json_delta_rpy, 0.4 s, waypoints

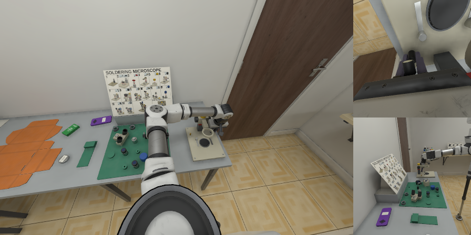R 710 -321 43, 21 0 -98, 1 100 0, 19. Base. Camera 250 -11 678, 69 -9 -72, -13 -99 0

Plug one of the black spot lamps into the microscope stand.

{"arm": {"position": {"x": 1.0, "y": -0.2, "z": 0.0}, "grip": 0.28}, "base": {"forward": -0.1, "left": 0.0, "turn_left": 0.0}}
